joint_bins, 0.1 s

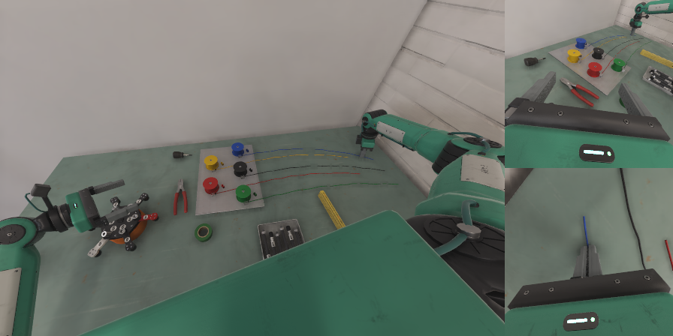R joints 57 70 -74 55 -102 77 118, 510 -769 14, -14 -16 -98, -75 66 0, 1. L joints 1 36 7 118 96 -69 131, 510 249 189, 39 -87 -30, -91 -41 1, 110. Torso joints 655. Base. Head -20 50. Camera 125 -26 642, 60 -22 -77, -34 -94 0

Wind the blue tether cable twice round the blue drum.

134 132 129 139 124 137 130 0 128 128 129 128 128 128 128 255 128 128 128 128 128 128
